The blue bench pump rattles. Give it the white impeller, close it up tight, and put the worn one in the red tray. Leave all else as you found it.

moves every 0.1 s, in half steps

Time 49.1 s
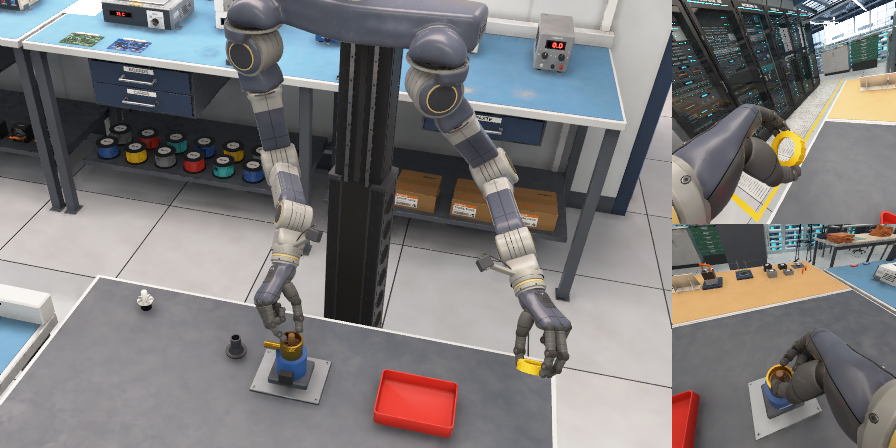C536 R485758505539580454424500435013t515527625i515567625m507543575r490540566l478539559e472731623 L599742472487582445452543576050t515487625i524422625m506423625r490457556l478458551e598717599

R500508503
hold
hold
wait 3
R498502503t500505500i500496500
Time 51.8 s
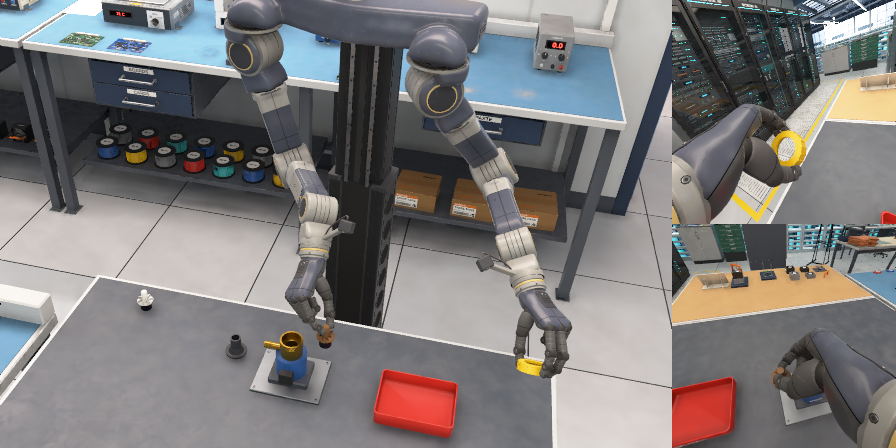C536 R505751501544581460433500425001t515536624i516559625m507545564r490542557l478541552e482728617 L600742472487582445451543576050t516487625i523422626m507423625r490457556l478458551e598717599

R589536484498486499500
R591536485500484500500r500502499
R588536486500484500500
R588534486498484499500
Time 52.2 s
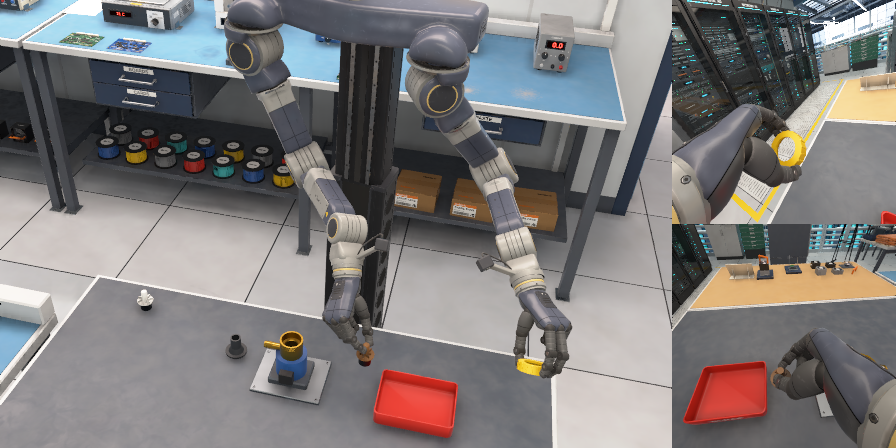C536 R523758498548581465441500419001t515536624i516559625m507545563r490543556l478542551e490724612 L600742472487582445451543576050t516487625i523422626m507423625r490457556l478458551e598717599

R585534486498486499500 Lt500481497m500509498
R571528489498488499500
R553520491498490499500
R527510497
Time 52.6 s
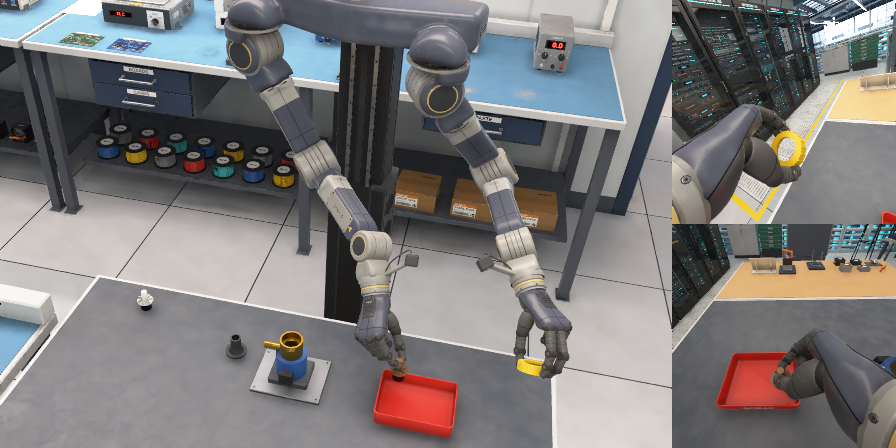C536 R541765495552580470450500413001t515536624i516559625m507545563r490543556l478542551e495719605 L600742472487582445451543576050t516488625i523422626m507423625r490457556l478458551e598717599

hold
hold
R498498503t503516495i502483494
R498500503
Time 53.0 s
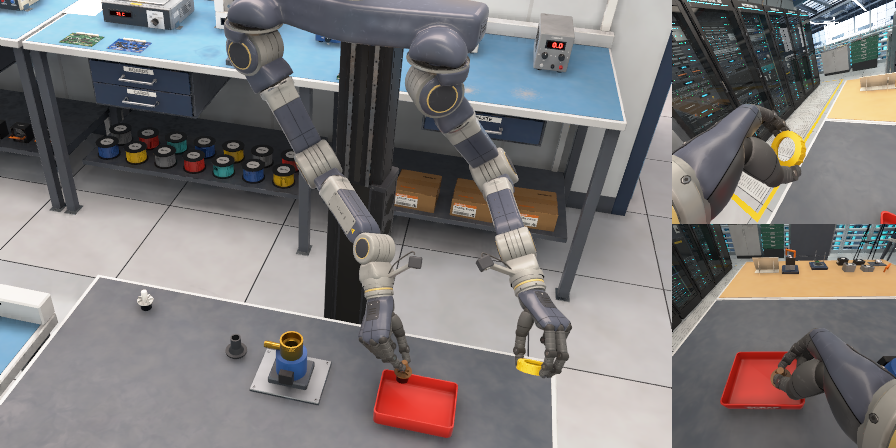C536 R543766494552580470451500413001t515536624i516559625m507545563r490543556l478542551e496719604 L600742472487582445452543576050t516488625i523422626m507423625r490457556l478458551e598717599

R499510502
R499524502
R499532502501500498500
R498534503
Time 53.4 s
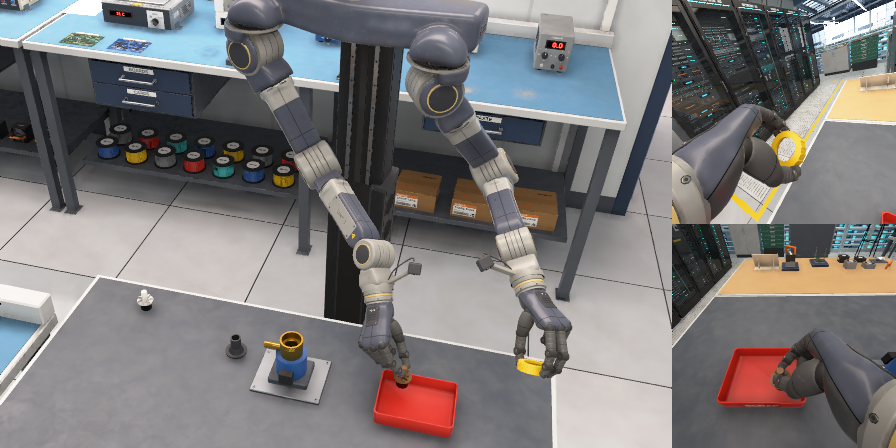C536 R543771494552580471451500413001t516536624i516559625m507545563r490543556l478542551e495718603 L600742472487582445451543576050t516488625i523422626m507423625r490457556l478458551e598717599

R498530503
R498526503
R499518502
R500510503
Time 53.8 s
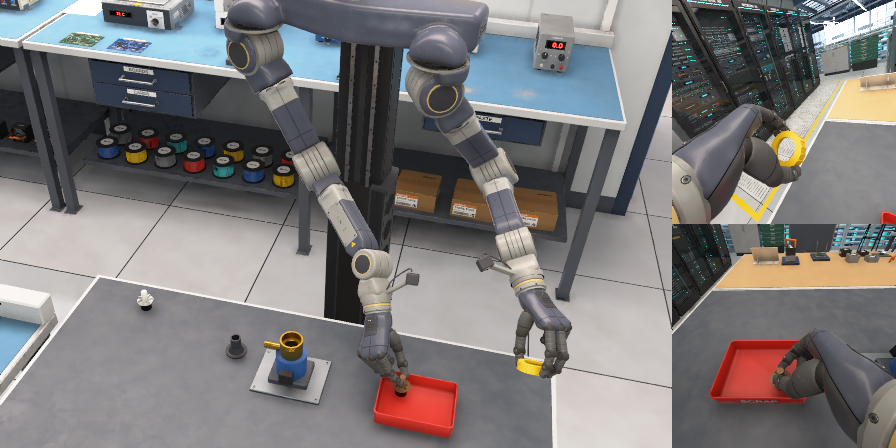C536 R543777494553580471451500413001t516536624i516559625m507545563r490543556l478542551e495718601 L600742472487582445452543576050t516488625i523422626m507423625r490457556l478458551e598717599

R498504503
hold
hold
hold
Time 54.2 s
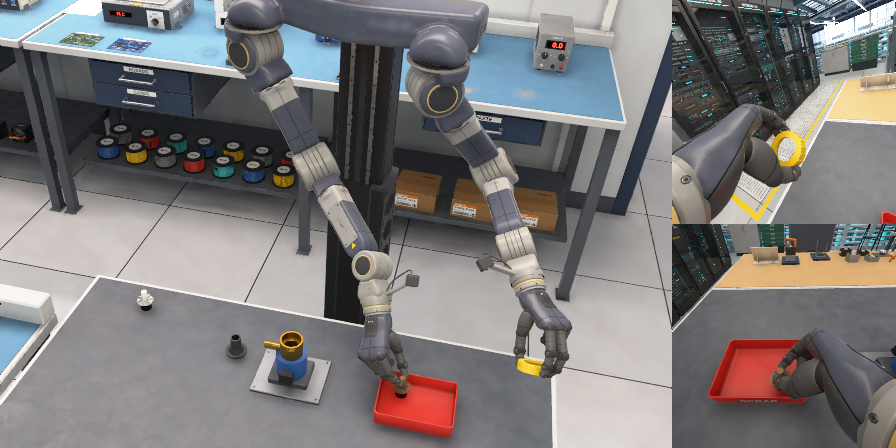C536 R543778494553580471451500413001t516536624i516559625m507545563r490543556l478542551e494718601 L600742472487582445451543576050t516488625i523422626m507423625r490457556l478458551e598717599

R498500503500502500500t501513496i502487496
Rt501504499i501496499
R500498503500502500500t500499500i500501500
R500498503500504500500t500498500i500502500
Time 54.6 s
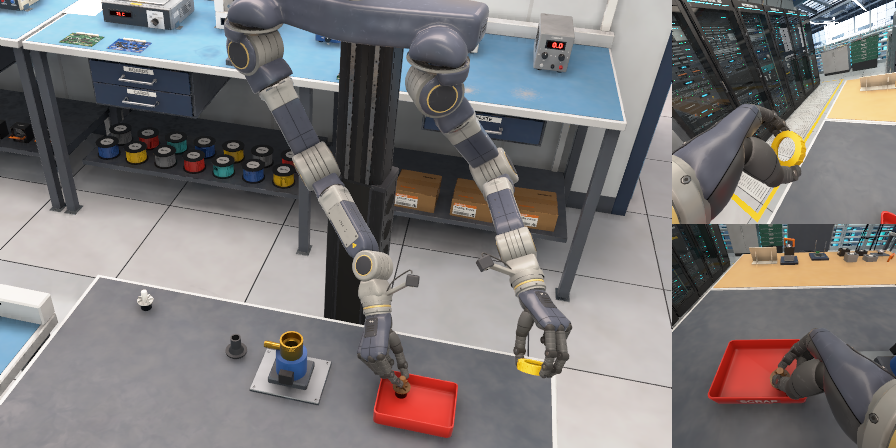C536 R543778494552580470450500413002t516535625i516559626m507545563r490543556l478542551e495718601 L600742472487582445451543576050t516488625i523422626m507423625r490457556l478458551e598717599

Rt500497500i500503500
R498496503500502500500t500496500i499504500
R498492503t499494500i499505500m500498503r500498504l500498504
R498486503m500498505l500499503
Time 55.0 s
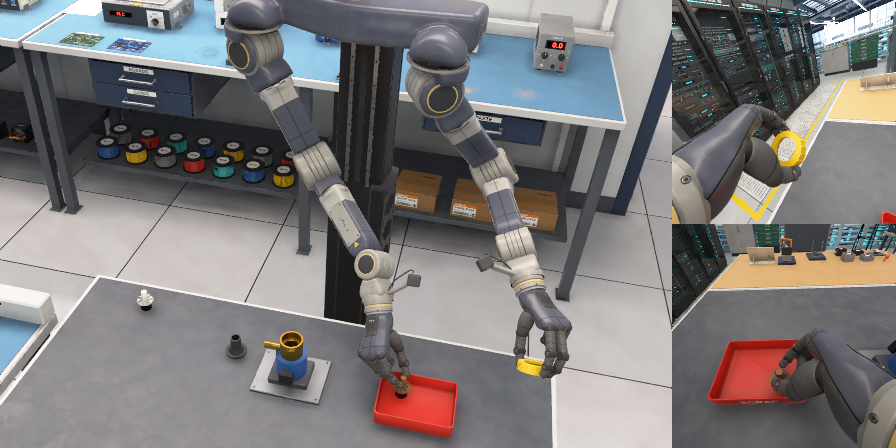C536 R543777494552580469448500414010t516530625i515564626m507544564r490543556l478541552e495718601 L600742472487582445451543576050t516488625i523422626m507423625r490457556l478458551e598717599

R498478503m499499508r500498507l501498506
R497470505i500502500r500499504l501500503
R486458510502506501500t500497500i500504500m500500504r500500504l500500503e510502521
R470450515503514502500m500500502r500500502l500500502
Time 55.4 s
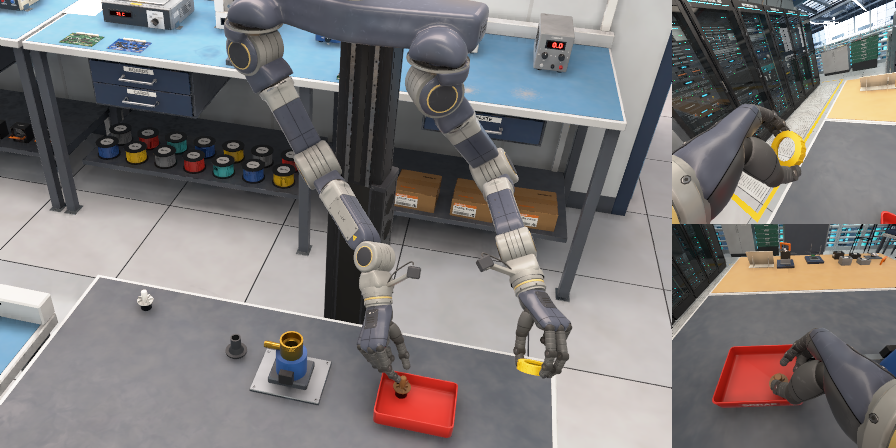C536 R541771495551580469447501415014t515526625i515568626m506543571r490541563l478540557e496718604 L600742472487582445452543576050t516488625i523422626m507423625r490457556l478458551e598717599

R445458527504518505500m500500502r500500502
R422470536505520506500m500500502r500500502
R410474542507520505500m500501502l501500501
R406474544505522503500r500499501
